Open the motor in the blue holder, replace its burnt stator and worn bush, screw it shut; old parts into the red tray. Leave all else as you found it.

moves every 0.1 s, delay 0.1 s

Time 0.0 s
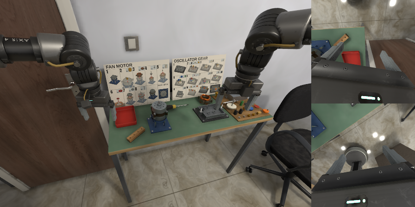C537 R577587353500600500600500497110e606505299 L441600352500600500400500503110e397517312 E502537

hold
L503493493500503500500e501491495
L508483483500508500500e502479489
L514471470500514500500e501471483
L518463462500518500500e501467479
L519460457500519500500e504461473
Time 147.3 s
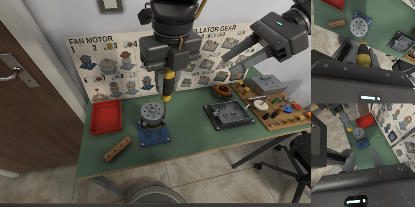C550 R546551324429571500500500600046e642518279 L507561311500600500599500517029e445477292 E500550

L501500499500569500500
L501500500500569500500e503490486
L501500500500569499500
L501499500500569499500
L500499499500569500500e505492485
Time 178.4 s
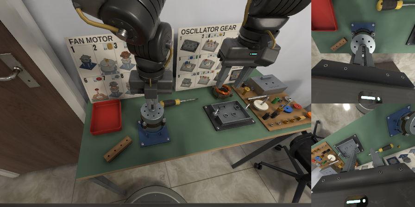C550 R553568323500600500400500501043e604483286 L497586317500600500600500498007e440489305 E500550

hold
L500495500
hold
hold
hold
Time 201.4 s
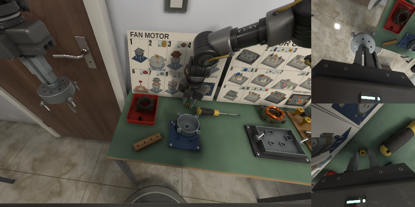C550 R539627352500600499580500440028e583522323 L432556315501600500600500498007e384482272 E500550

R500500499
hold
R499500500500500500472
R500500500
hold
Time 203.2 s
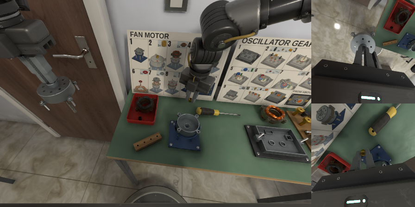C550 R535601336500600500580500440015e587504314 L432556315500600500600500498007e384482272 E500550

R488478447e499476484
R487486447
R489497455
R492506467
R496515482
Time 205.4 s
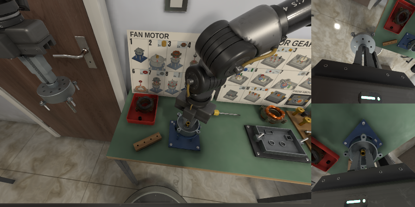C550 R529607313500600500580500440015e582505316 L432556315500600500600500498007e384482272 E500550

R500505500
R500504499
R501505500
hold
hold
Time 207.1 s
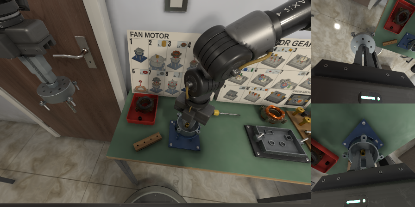C550 R529609313500600500580500440015e581506316 L432556315500600500600500498007e384482272 E500550

hold
hold
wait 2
R501487499
R502474500500501500500
R507464505501508500500
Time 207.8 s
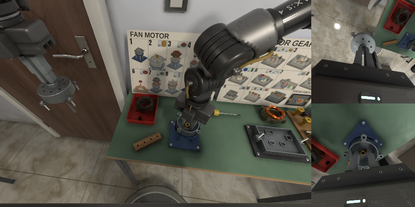C550 R529605313500600499580500439024e583503314 L432556315500600500600500498007e384482272 E500550

R515464510500518500540
R527471519500533500540
R535480525500544500540e535494482
R535488525500544500540e531498486
R529491520500536500540e523499489
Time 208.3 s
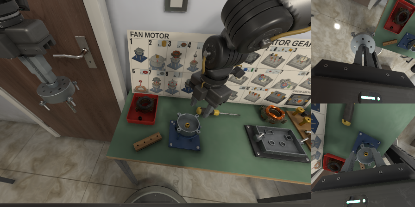C550 R541592321500600500539500408064e596498306 L432556315500600500600500498007e384482272 E500550

R516495511500521500534
hold
R501500500
hold
hold
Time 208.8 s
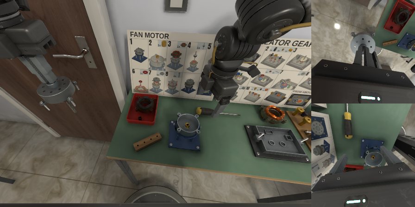C550 R545592324500600500521500402098e600498304 L432556315500600500600500498007e384482272 E500550

B500500497
B500500485
B500500467
R502500500 L502498500 B500500450
L504498501 B500500438
R503500500 B500500432
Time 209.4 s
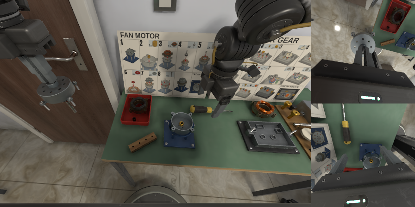C550 R546591324500600500522500402098e603498302 L432556315501600500600499498007e386482275 E500550

B500500433
R500499499 B500500438
B500500450
B500500465
L499499499 B500500484
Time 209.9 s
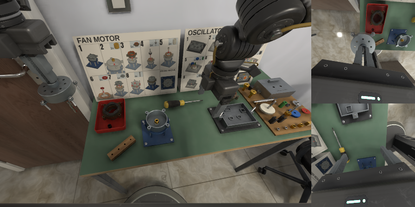C550 R546591324499600500522500402098e601498303 L433556315500600500600500498007e384482273 E500550

R498500500 L498499499
L497499498
hold
hold
hold
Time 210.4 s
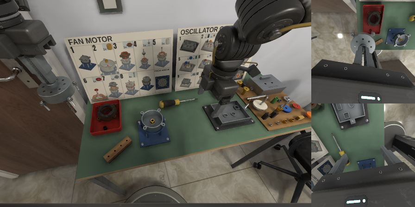C550 R545591325500600500522500402098e600498304 L432556314501600500600499498007e384482272 E500550

hold
hold
R510504511
R521508524
R533513536
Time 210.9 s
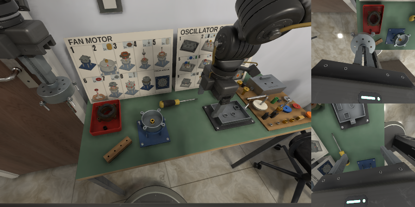C550 R548592327500600500522500402098e602500305 L432556315501600500600499498007e384482272 E500550

R538515542
R541516546
R540516547
R540516546e509523509
R540516546
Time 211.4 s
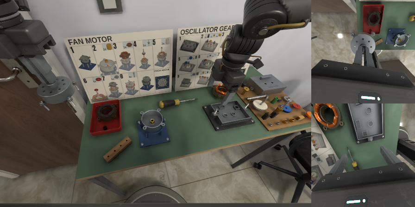C550 R565599347499600499522499402098e608509308 L432556314500600500600500498007e384482272 E500550

R542516547
R540516546
R537516542501499499500
R531516536e492523515
R520519524e496524512
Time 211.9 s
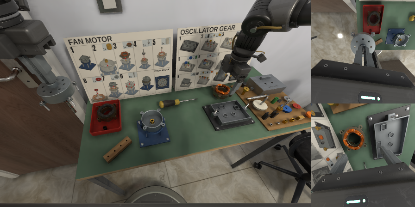C550 R583607368500600499522499403098e606518314 L432556314500600500600500498007e383482272 E500550

R510521512
R503516503
hold
hold
hold
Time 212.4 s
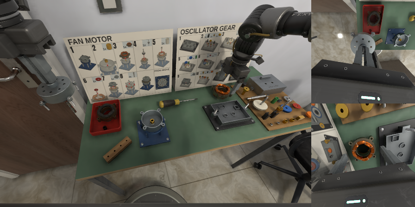C550 R587614372500600500522500403098e606524316 L432556314500600500600500498007e384482272 E500550

R499500500
hold
hold
hold
R498507500
R496515500
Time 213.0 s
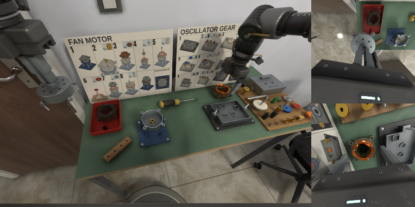C550 R587614372500600500522500403098e606524316 L432556314500600500600500498007e384482272 E500550

R496521500
R498520500
R499519499
R500516499
R500511499
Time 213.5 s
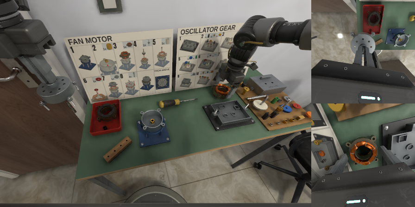C550 R586623372500600500522500403098e605530318 L432556314500600500600500498007e384482272 E500550

hold
hold
hold
R500499500500500500460
R501500500500500500460
R501500500500500500460
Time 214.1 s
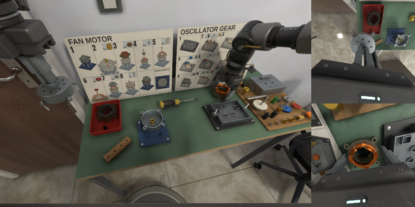C550 R586624372500600500522500403098e605531318 L432556314500600500600500498007e384482272 E500550

R500500500500500500460
R500500500500500500490
R500500500500500500490
R500500500500500500490
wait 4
R500484500
R498468499
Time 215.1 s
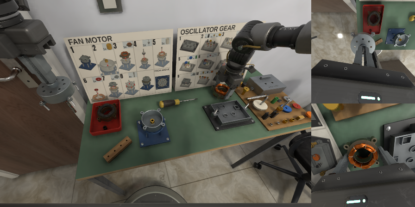C550 R586624372500600499522499403084e605530318 L432556314500600500600500498007e383482272 E500550

R487455493
R474453483
R461461474
R453471470
R449479468
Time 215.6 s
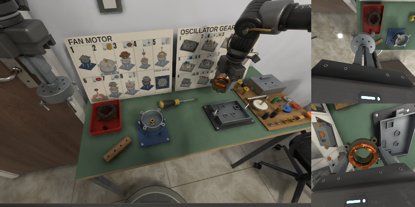C550 R573606365500600500522500403084e605518314 L432556314500600500600500498007e384482272 E500550

R448481468
R447481467
R447481466e480485502
R447483466e477485503
R447485467500501501500e473486503
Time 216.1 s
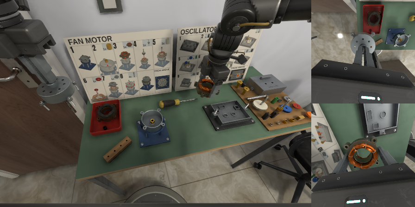C550 R549599350500600500522500403084e597512315 L432556314500600500600500498007e384482272 E500550

R446487467e470488504
R446488466e466490505
R446489465e462490505
R446492466e459492505
R446493466e456493504
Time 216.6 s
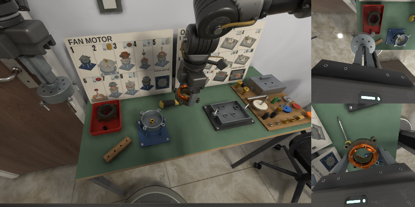C550 R524594334500600500521500402084e581507317 L432556314500600500600500498007e384482272 E500550

R446494466e454495503
R447495466e453495500
R450495468e454496498
R461497475500500500500e462498498
R473500483e473500499
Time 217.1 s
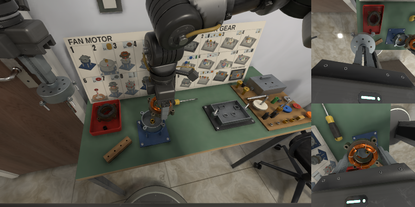C550 R500593319500600500521500402084e560505317 L432556314501600500600499498007e384482272 E500550

R487505491e485503501
R495508496e493505502
R500510499e497507503
R500509499e498506503
R500505499e499504502
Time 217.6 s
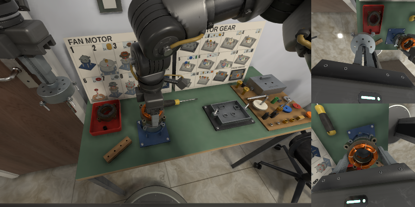C550 R496597317500600500521500402084e555508318 L432556314500600500600500498007e384482272 E500550

Re500501501
hold
hold
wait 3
R500501499
R500505499500501500500
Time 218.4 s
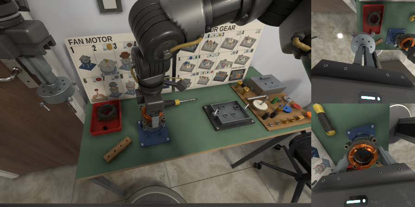C550 R497598317500600500521500402084e555509319 L432556314500600500600500498007e384482272 E500550

R500508499
R500507500
R501506499
R501505499
R501504499
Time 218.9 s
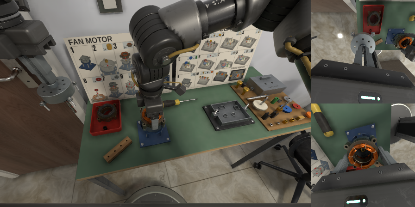C550 R497602317500600500521500402084e555512320 L432556314500600500600500498007e384482272 E500550

R500502500
hold
R500501499
hold
hold
hold
R500498500
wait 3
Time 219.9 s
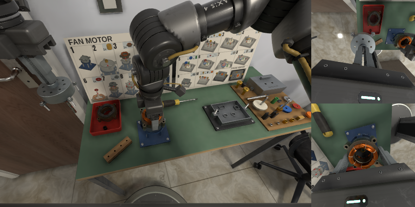C550 R496603317500600500521500402084e554512321 L432556314500600500600500498007e384482272 E500550

hold
hold
hold
hold
hold
R500500499500500500514
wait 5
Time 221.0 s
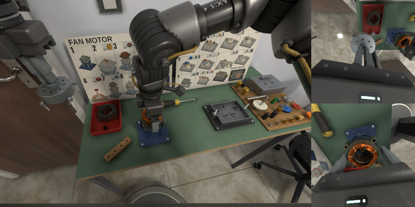C550 R496603317500600500521500402098e554512321 L432556314500600500600500498007e384482272 E500550

R501486500
R503472500500501500500
R511461501500509500500
R523460501500520500500e527466482
R539465504500535500500e542469482
R552471505500546500500e553478484 L503498500
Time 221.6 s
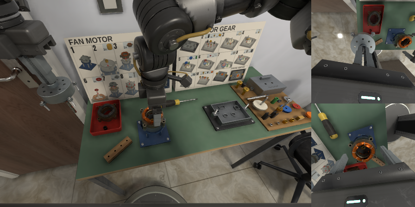C550 R502589318500600500505500400098e564500314 L432556314501600500600499498007e384482272 E500550

R559476506500552500500e558482482 L515498500
R561477506500553500500e558482478 L530498501
R561478506500553500500e556486476 L542498501
R561478506500554500500e553485471 L547497501
R560478506500554500500e549487468 L548497502
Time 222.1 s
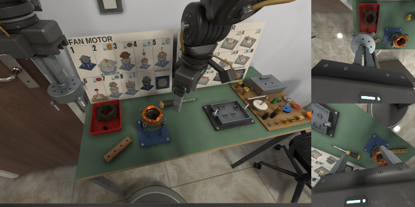C550 R529578321499600500429500430098e591493305 L443556315500600500600500498007e393479277 E500550

R558478506500552499500e543483463 L548497502
R550481504499545499500e534488468 L548498501
R540484504499536499500e526493475 L548498501
R523491502500521500500e515498487 L547498501
Re506499495 L547497502
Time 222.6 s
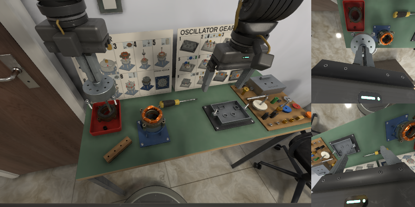C550 R552569323500600500400500496098e607489291 L466556316500600500600500498007e410476285 E500550

L548497502
R499500500500500499500 L548498502
L548499502500501500500
L546501501
L536510501
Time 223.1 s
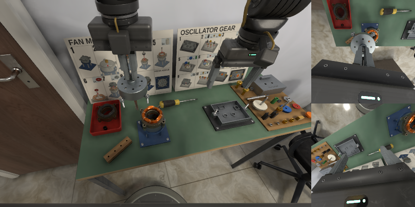C550 R553569323500600500400500500098e607489291 L488555317500600500600500497007e431476290 E500550

L524520500500500500500
L510528500
L502530500e505513515
L499527500e502511512
L499521500
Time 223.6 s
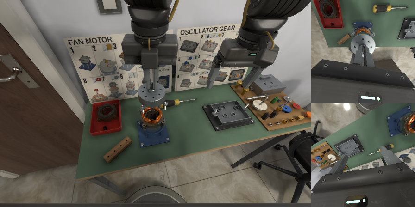C550 R553569323500600500400500500098e607489291 L497566317500600500600500497007e437481297 E500550

L500511499
hold
L500499499
hold
hold
hold
